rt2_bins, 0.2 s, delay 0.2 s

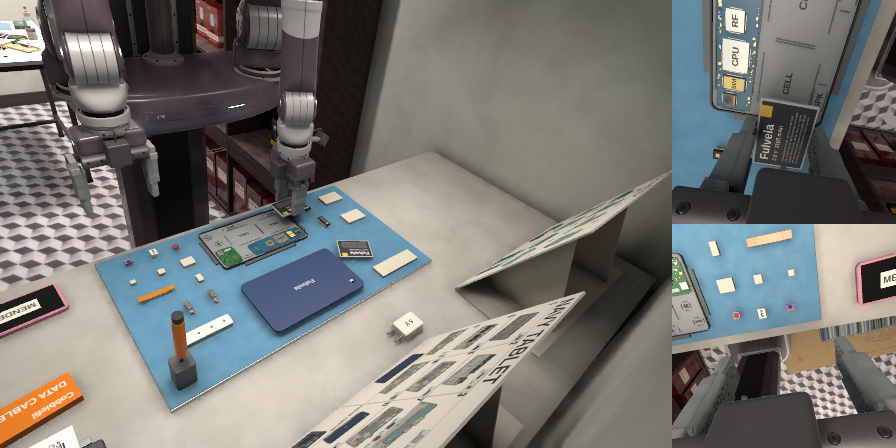R 301 -222 155, 0 -1 -100, 0 -100 1, 94. L 344 103 56, 0 1 -100, -100 1 0, 51. Base. Camera 932 -362 578, -55 58 -60, 64 75 14

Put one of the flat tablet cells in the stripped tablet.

0 128 128 128 128 128 128 0 129 123 120 128 128 128 127 128 128 128
